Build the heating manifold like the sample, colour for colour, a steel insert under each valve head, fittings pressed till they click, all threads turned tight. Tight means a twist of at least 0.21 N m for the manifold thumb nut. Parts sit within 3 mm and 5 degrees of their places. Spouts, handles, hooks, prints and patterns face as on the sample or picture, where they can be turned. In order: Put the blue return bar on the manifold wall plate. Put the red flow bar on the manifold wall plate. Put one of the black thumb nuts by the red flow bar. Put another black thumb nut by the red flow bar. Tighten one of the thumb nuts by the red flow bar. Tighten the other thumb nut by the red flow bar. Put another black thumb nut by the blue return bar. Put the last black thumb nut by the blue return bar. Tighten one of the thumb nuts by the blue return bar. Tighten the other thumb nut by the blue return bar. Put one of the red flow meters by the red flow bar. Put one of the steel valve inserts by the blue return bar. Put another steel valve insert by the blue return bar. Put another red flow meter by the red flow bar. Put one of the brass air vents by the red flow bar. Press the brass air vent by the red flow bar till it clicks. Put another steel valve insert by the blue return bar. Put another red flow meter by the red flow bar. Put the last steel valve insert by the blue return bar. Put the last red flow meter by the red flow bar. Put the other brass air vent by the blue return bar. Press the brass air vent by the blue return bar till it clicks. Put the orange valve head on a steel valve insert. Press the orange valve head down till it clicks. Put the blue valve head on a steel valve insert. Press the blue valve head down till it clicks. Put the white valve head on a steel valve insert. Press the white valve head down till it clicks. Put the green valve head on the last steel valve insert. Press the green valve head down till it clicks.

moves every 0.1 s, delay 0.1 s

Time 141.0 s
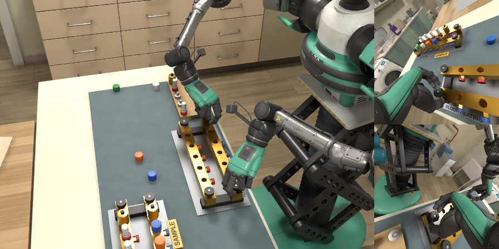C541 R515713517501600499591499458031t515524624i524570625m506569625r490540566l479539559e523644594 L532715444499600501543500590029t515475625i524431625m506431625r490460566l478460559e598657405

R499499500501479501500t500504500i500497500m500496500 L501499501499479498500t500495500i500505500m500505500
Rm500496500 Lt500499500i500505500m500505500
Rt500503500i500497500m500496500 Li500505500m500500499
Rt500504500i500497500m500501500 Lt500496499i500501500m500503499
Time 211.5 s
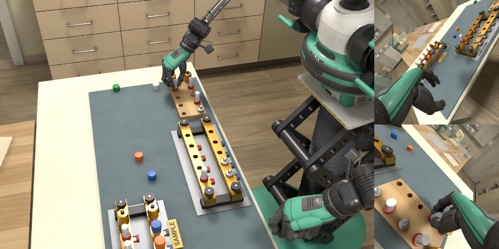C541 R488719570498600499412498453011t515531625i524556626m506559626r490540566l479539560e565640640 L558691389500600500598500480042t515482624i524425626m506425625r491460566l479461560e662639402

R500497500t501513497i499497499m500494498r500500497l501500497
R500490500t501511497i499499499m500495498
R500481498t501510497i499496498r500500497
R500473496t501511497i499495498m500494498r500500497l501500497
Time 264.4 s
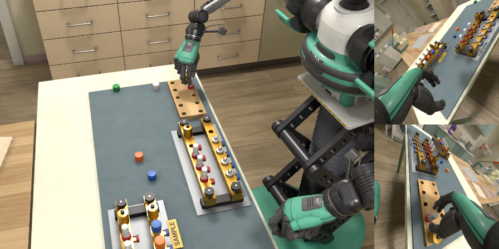C541 R502715575499600498459498409034t515523624i524572625m506571625r490540566l479539560e576643643 L558691389500600500598500480042t515482624i524425626m506425625r491460566l479461560e662639402

R502506499i500499500
R501509499t501506499i500497499m500497499r500500499l500500499
R501509500t500504500i500496500m500496500r500500501l501500500
R500506500i500496500m500496500r500500501
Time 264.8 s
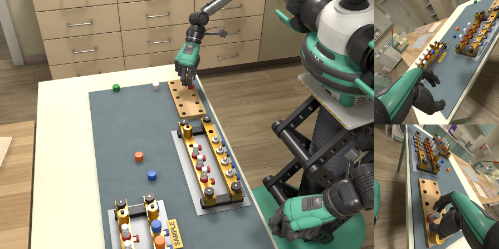C541 R502718575499600498459498409027t515527623i524569625m506569625r490540566l479539559e576643643 L558691389500600500598500480042t515482624i524425626m506425625r491460566l479461560e662639402

R500503500t500502501i500497501m500496501
Ri500496500m500496500
Rt500503500i500495500m500495500r500500499
Rt500504500i500494500m500495500
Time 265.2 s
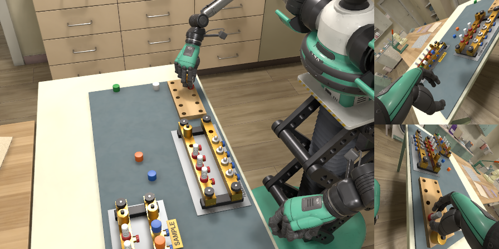C541 R502719575499600498459498409020t515529624i524564625m506564625r490540567l479539560e575643643 L558691389500600500598500480042t515482624i524425626m506425625r491460566l479461560e662639402

Rt500504500i500495500m500495500
Rt500504500i500495500m500495500
Rt500504500i500494500m500495500
Rt500502500i500495500m500495500
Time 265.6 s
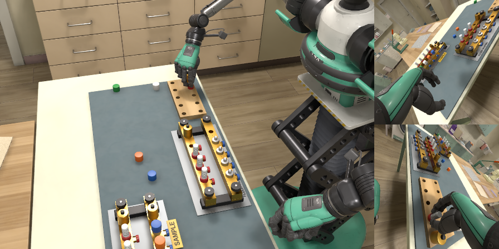C541 R502719575499600498459498409011t515532624i524559626m506559625r490540566l479539560e575643643 L558691389500600500598500480042t515482624i524425626m506425625r491460566l479461560e662639402

Ri500499500m500499500
Rt501508497i499498498m500498498r500500499l500500499
R500497500t501514496i498495498m500495497r500500497l500500497
R500490500t502517494i498493497m499493496
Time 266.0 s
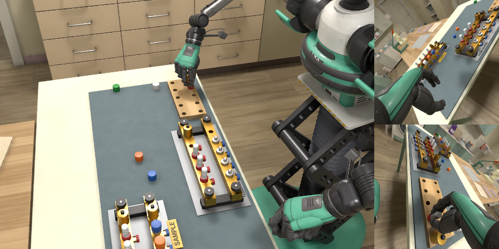C541 R502719575499600498459498409009t515534624i524557625m506558625r490540565l479539559e575643643 L558691389500600500598500480042t515482624i524425626m506425625r491460566l479461560e662639402

R500482498t501515495i498492497m499492496r500500497l501500497
R500475496i498491497r500500497l501500498
R500473487l501500498
R500475472500501500500r500500497l500500498
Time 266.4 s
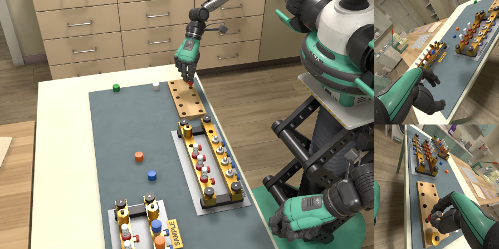C541 R502711573499600498459498409008t515535624i523557626m506557625r490540562l479539556e577643643 L558691389500600500598500480042t515482624i524425626m506425625r491460566l479461560e662639402

R500481458500502500500
R500485449500502500500r500500497l500500498
R500488446500502500500
R501489444500503500500
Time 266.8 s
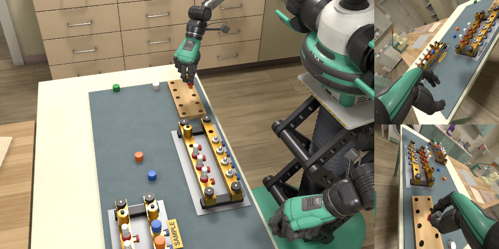C541 R502704556499600498457498410008t515534624i523557626m506557625r491540559l479539553e569641641 L558691389500600500598500480042t515482624i524425626m506425625r491460566l479461560e662639402

R501490444r499501499l500501499
R501490444499503501500e456488474
R500490445499503501500e456485468
R500489445500503501500r500501499l500501499
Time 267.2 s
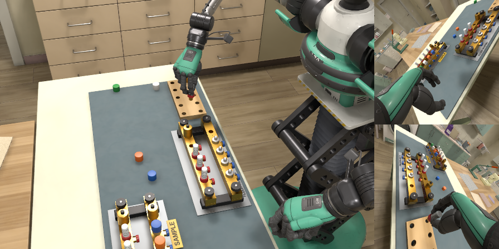C541 R503700534499600498454498411008t515534624i523557626m506557625r490540557l479540552e552637633 L558691389500600500598500480042t515482624i524425626m506425625r491460566l479461560e662639402

R501490444500503500500
R501490444499503500500
R501490445499503500500m500493497r500502499l500501499
R501491446e471490453
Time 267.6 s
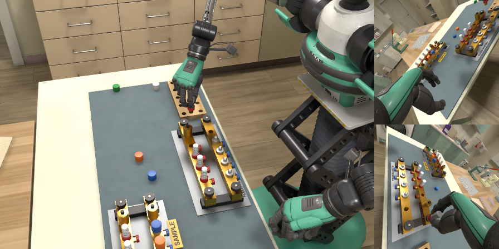C541 R503695509499600498451498413008t515534624i523557626m506557625r490542556l478541551e532631613 L558691389500600500598500480042t515482624i524425626m506425625r491460566l479461560e662639402

R501496450499502501500e476492454
R501503456499502501500
R501513466
R501523477500501500500
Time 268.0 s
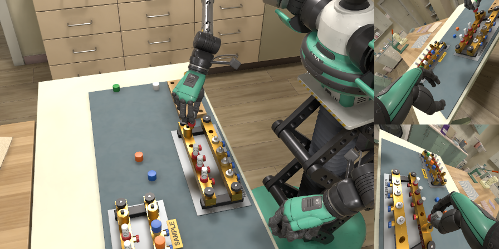C541 R504696492499600498449498414008t515534624i523557626m506557625r490543556l478542551e525629599 L558691389500600500598500480042t515482624i524425626m506425625r491460566l479461560e662639402

R500526488500501500500
R500522496
R500514500
hold
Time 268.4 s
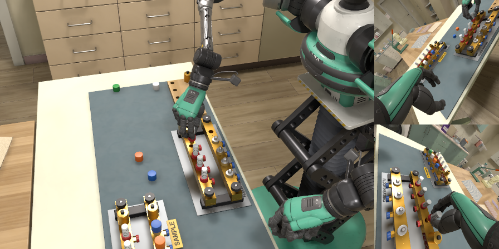C541 R504705487499600498448498415008t515534624i523557626m506557625r490543556l478542551e522634591 L558691389500600500598500480042t515482624i524425626m506425625r491460566l479461560e662639402

R500501500
hold
hold
R499500501498501500500
R499501502496501499500
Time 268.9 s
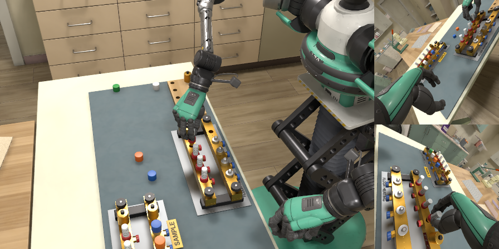C541 R503706487499600497448497415008t515534624i523557626m506557625r490543556l478542551e522635591 L558691389500600500598500480042t515482624i524425626m506425625r491460566l479461560e662639402

R500502502
R500503501t500514495
R500504500
R500506500
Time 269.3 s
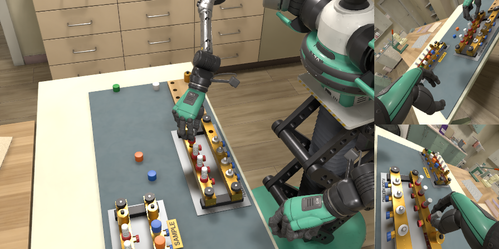C541 R503707487500600495447495415008t514534624i523557626m506557625r490543556l478542551e522636593 L558691389500600500598500480042t515482624i524425626m506425625r491460566l479461560e662639402

R500506500
R500506500
hold
hold
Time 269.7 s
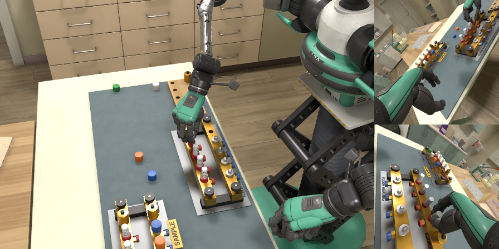C541 R503709487500600495447495415008t514534624i523557626m506557625r490543556l478542551e522637592 L558691389500600500598500480042t515482624i524425626m506425625r491460566l479461560e662639402

hold
R501503500e500498500
R501507501
R500510501
R500510500
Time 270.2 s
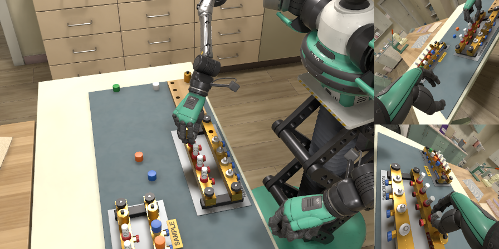C541 R503711488500600495447495415008t514534624i523557626m506557625r490543556l478542551e522638592 L558691389500600500598500480042t515482624i524425626m506425625r491460566l479461560e662639402

R500512500
R500515501
R501516501t503516495
R501518502
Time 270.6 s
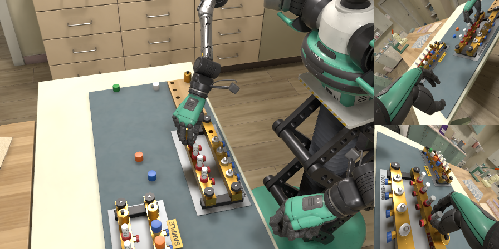C541 R503712487499600494447494415007t514534624i523555625m506556624r490543556l478542551e522638592 L558691389500600500598500480042t515482624i524425626m506425625r491460566l479461560e662639402

hold
R501516502
R501510502
R501504502
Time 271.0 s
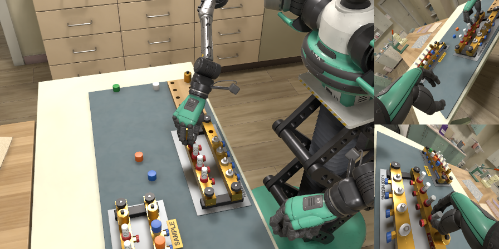C541 R503712487498600493447494415007t514533624i523555625m506556623r490543556l478542551e522639592 L558691389500600500598500480042t515482624i524425626m506425625r491460566l479461560e662639402

R500503501
hold
hold
hold
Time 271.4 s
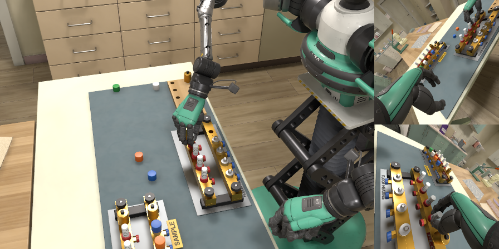C541 R503712487499600494447495415007t514533624i523556625m506556624r490543556l478542551e522638592 L558691389500600500598500480042t515482624i524425626m506425625r491460566l479461560e662639402

hold
R501500501t502513497i499494498m500494498
R501497501t501511497i500495498m500495498
R500497500t501509497i499496498m500495498
Rt501508498i499496498m500495498
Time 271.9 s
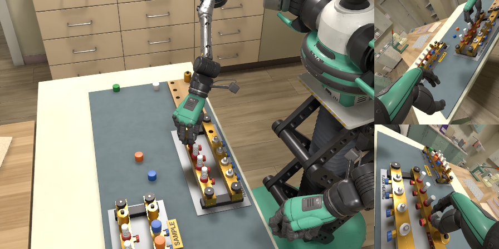C541 R503711487500600495447495415008t515534624i524556626m506557625r490543556l478542551e522638592 L558691389500600500598500480042t515482624i524425626m506425625r491460566l479461560e662639402

R501497500t501507498m500496498
Rl501500501
Rt501507498i499496499r500500501
R501498500t500503499i500498499m500498499
R501499500t500501500i500500499m500499500r500500499l500500499
Rt500499500i500501500m500501500r500500499
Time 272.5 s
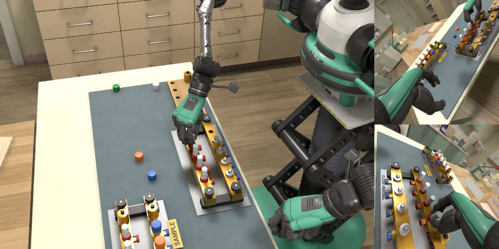C541 R503711487500600495447495415010t514533624i524557625m507558625r490543557l479542551e522638592 L558691389500600500598500480042t515482624i524425626m506425625r491460566l479461560e662639402

Rt500499500i500502500m500502500
R500495500t500498500i500503501m500502500
R500489501t500497500i500503500m500503500e500491501
R500479503t500495500i500506500m500505500r500500501l500500501
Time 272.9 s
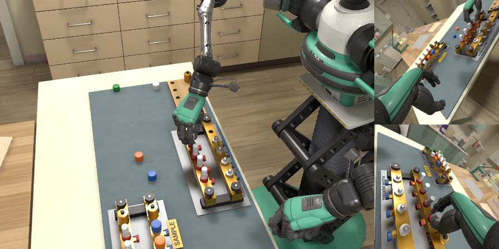C541 R503709487500600494447495415015t514530624i524560626m507560626r490543556l478542550e522637592 L558691389500600500598500480042t515482624i524425626m506425625r491460566l479461560e662639402

R500470506t501491500i500511500m500510500r500500503l501497503
R499466512t501488500i500514500m500514500r500499504l500499504
R499470521t501491500r500498507l501498506
R499479531t500495500r500499504
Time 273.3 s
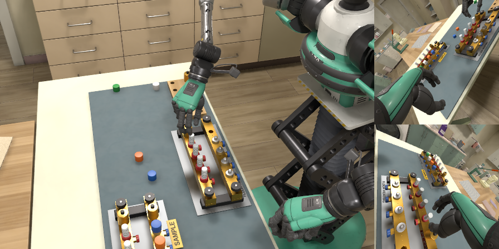C541 R503697492499600495447495415040t515519625i524574625m507574626r490541560l478540555e524631599 L558691389500600500598500480042t515482624i524425626m506425625r491460566l479461560e662639402

R498487540501500500500r499501503l501499504e518494537
R498495547r500500502l500500502e523499542
R498500552r500500502l500500502e528503544
R499505554501500499500e532508544
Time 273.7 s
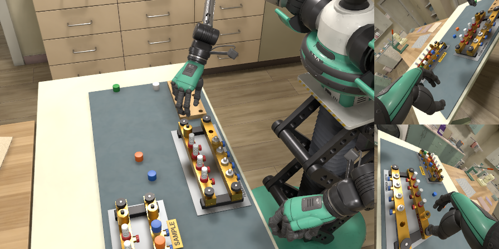C541 R502694510499600495447495415043t515518625i524575625m507576626r490541564l479539559e533631615 L558691389500600500598500480042t515482624i524425626m506425625r491460566l479461560e662639402

R498505555r500499501e535511540
R498506555502499499500r500499501e538510539
R498507556
R498506555
